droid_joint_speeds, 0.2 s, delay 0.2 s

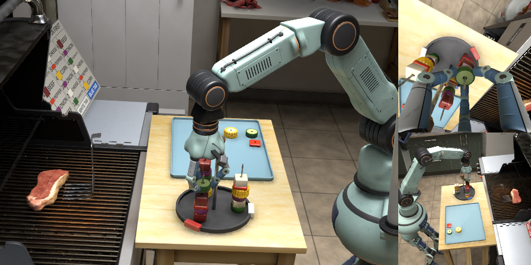R joints -47 27 81 -7 69 33, 377 387 1069, -1 -4 -100, 96 28 -2, 33, tips 0 -24 147, 23 13 146, -21 12 146. Torso joints 281. Base. Camera 18 1499 1832, 28 -83 -47, -94 -35 6

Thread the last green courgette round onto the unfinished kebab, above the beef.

[0.00, 0.01, 0.00, 0.00, -0.01, 0.00, 0.87, 0.000, 0.000, 0.000, 0.000, 0.000, 0.000, 0.000, 0.000, 0.000, 0.000, 0.000, 0.000, 0.00]
